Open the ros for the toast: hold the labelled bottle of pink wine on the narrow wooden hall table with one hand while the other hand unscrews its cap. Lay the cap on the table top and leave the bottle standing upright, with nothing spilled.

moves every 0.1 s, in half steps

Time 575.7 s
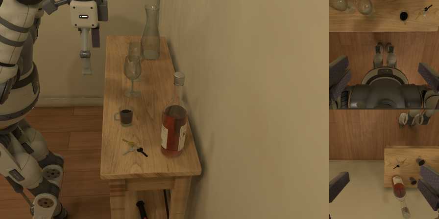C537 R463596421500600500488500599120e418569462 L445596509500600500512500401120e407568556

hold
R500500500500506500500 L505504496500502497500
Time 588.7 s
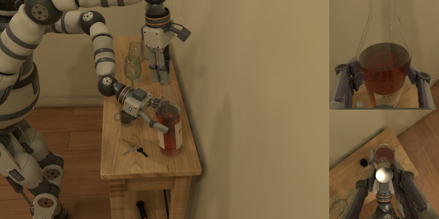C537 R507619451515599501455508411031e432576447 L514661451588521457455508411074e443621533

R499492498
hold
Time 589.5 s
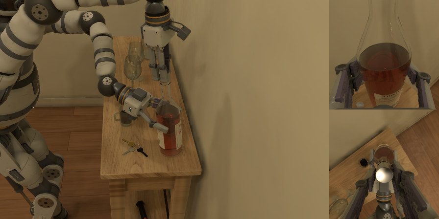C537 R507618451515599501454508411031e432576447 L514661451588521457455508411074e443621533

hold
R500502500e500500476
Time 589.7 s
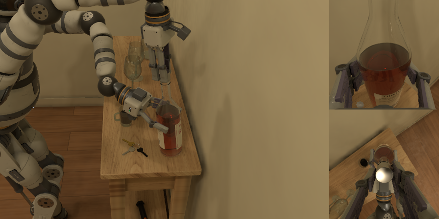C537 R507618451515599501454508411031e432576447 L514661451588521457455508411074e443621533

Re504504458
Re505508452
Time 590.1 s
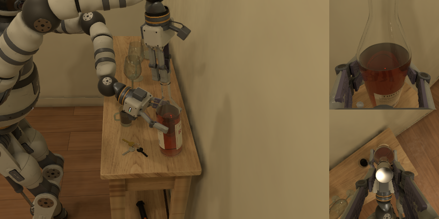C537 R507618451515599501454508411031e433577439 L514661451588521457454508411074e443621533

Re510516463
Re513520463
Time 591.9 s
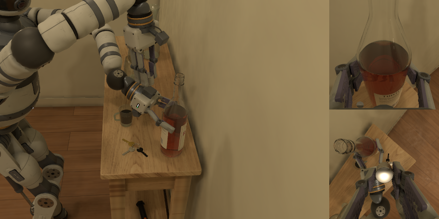C537 R494620445514599498429509430031e434587414 L519662451584534456454500411074e443620533

R450540479504538505500e477520445 L506502501500500503500
R452540478505540506500 L503502500
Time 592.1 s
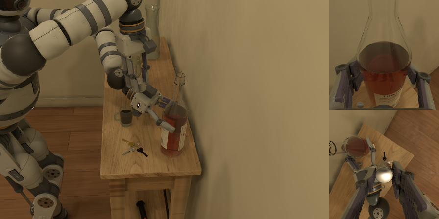C537 R489624443513599498420509441031e431588408 L520662451583534456454499411074e443620533

R451540476505540506500
R450538479504538505500
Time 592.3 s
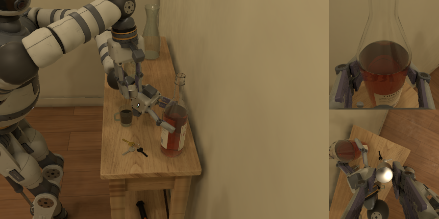C537 R484628441511599498412509453031e429590403 L520662451583534456454499411074e443620533

R450540479502538506500
R455542478503540508500
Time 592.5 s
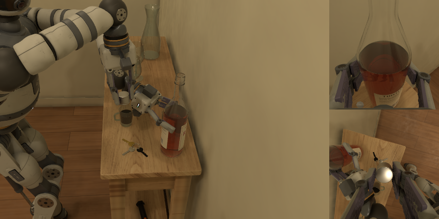C537 R479632439509600497406508466031e425592398 L520662451583534456454499411074e443620533

R460548479505540506500e486536461
R469556481504538505500e493544463
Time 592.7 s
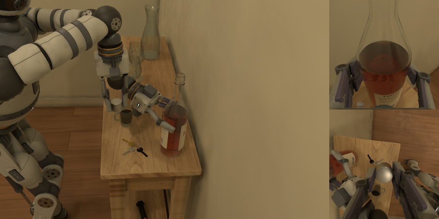C537 R475636437507600498403507477031e423595394 L520662451583534456454499411074e443620533

R484570484504538505500e499542471
R496584488502540506500
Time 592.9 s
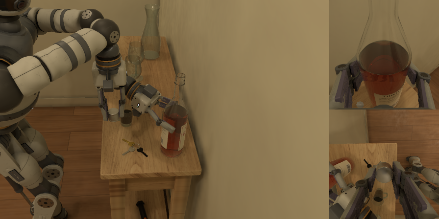C537 R473645435505600498400505494031e423600390 L519662451583534456454499411074e443620533

R506592491504540505500
R511598492502538503500
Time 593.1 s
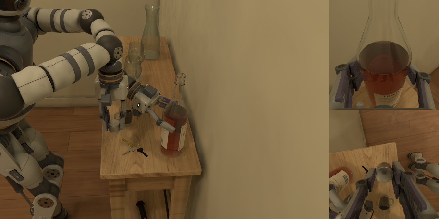C537 R474656434503600498400503509031e423603389 L520662451583534456454499411074e443620533

R513598493504538502500
R513596493504538502500
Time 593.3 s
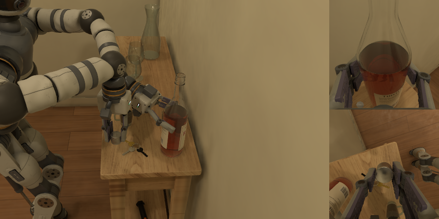C537 R475666433501600499403501523031e425606388 L520662451583534456454499411074e443620533

R511592492504532502500
R510588493501526502500
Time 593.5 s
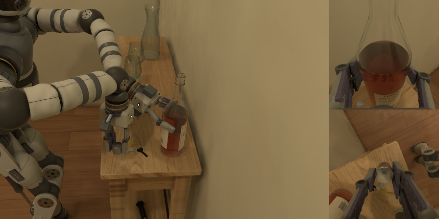C537 R476676432500600500406500534031e426609388 L520662451583534456454499411074e443620533

R506576495500518500500e513526498
R503564498502510499500e510520500
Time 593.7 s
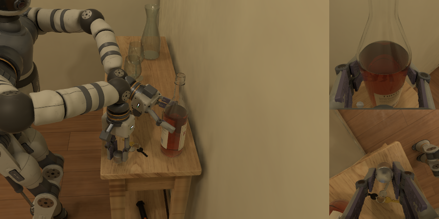C537 R477682432499600500408500538031e428611388 L520662451583534456454499411074e443620533

R502550499
R501532502
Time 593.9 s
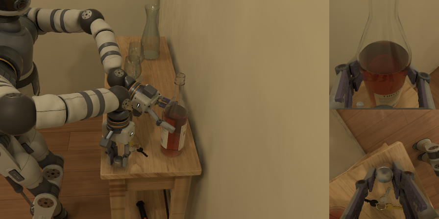C537 R477688432500600501408500540031e429613388 L520662451583534456454499411074e443620533

R501518502
R500508500
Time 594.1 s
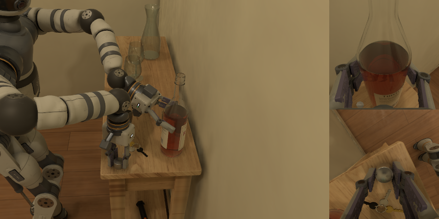C537 R477690432500600500408500540031e429613388 L520662451583534456454499411074e443620533

R502504499
hold
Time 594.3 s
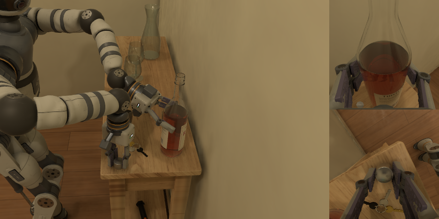C537 R477690432500600500408500540031e429613388 L520662451583534456454499411074e443620533

hold
R502502499500500500525 L502502499501498502528
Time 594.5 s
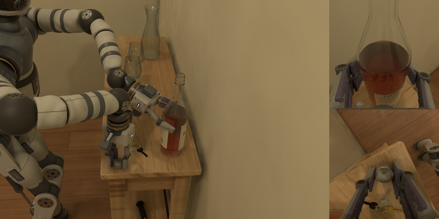C537 R477690432500600500408500540031e429613388 L520662451583534456454499411074e443620533

L500500500
hold
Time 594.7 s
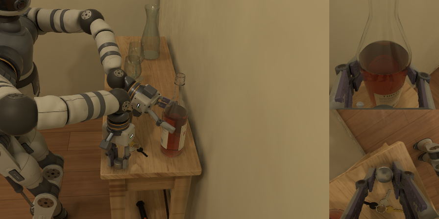C537 R477690432500600500408500540031e429613388 L520662451584534457454500411074e443620532

R500500500 L500500503
R500498500 L497500502
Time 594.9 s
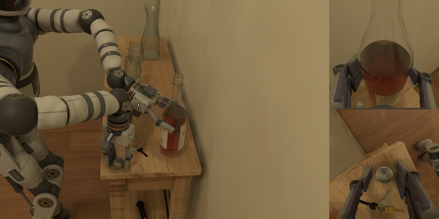C537 R477690432500600500408500540046e429613388 L519662451584534457454499411079e443620533

R500492500 L495496504
R500484500 L486492508
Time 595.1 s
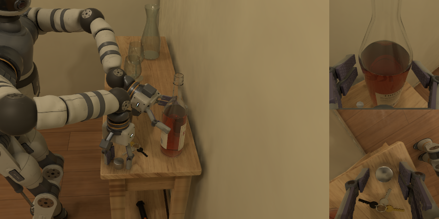C537 R477689432500600500408500540056e429613388 L519662452584534457455500411102e443619533

R500474500 L473490514
R500456500 L449482525
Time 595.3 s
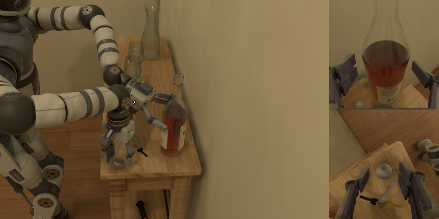C537 R477685432500600500408500540056e428612388 L515660454584534457455499411102e443617535

R500436500 L431472535
R500426500 L422468542
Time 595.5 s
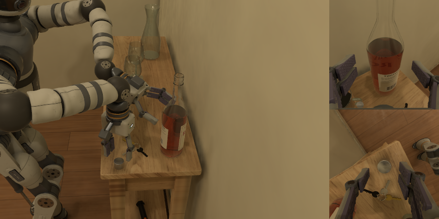C537 R477678432500600501408500540056e427610388 L507657458584534457455499411102e443612541

R500430500 L423468540
R500448500 L442476529
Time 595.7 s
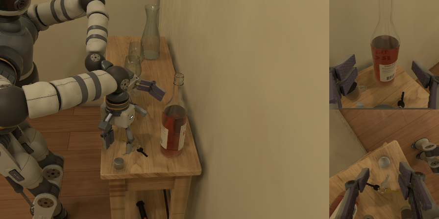C537 R477671432500600501408500540056e426608388 L499654462584534457454499411102e442606546

R500466500 L463486517
R502484499 L481494508
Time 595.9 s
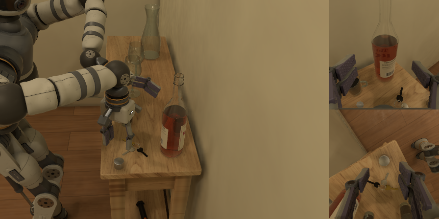C537 R477668432500600501408500540056e425606388 L496653463584534457454499411102e441604548

hold
R500500500
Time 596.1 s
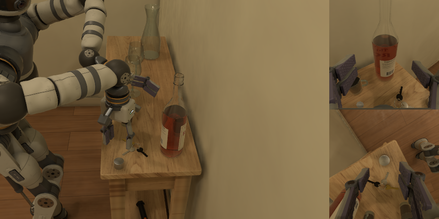C537 R477668432500600500408500540056e425606389 L496652464584534457455499411102e441603549

hold
hold
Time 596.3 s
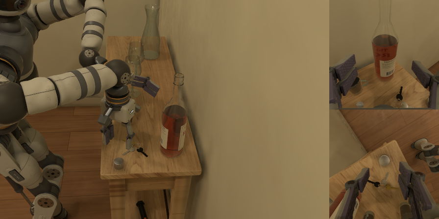C537 R477668432500600500408500540056e425606389 L496652464584534457455499411102e441603549

hold
hold
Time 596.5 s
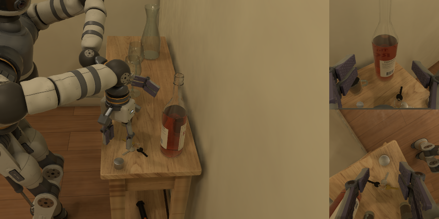C537 R477668432500600500408500540056e425606389 L496652464584534457455499411102e441603549

hold
hold
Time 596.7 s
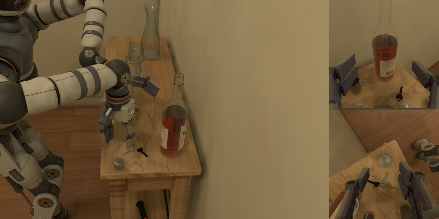C537 R477668432500600500408500540056e425606389 L496652464584534457455499411102e441603549

hold
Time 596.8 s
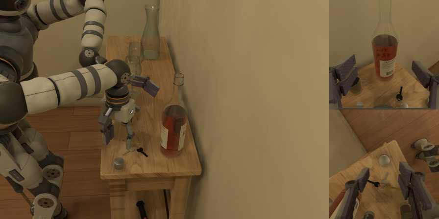C537 R477668432500600500408500540056e425606389 L496652464584534457455499411102e441603549

hold
hold
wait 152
done
